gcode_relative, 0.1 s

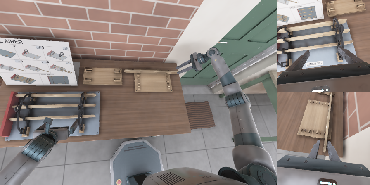R 743 -317 938, 3 55 -83, 100 -6 0, 34. L 427 490 961, 50 -3 -87, -7 -100 0, 128. Base. Camera 279 232 1755, 34 -22 -92, -14 -97 18

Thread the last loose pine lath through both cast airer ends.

T1 G91 G1 X0.1 Y-1.4 Z0.5 A0.2 B-0.2 C0.1 S33.9
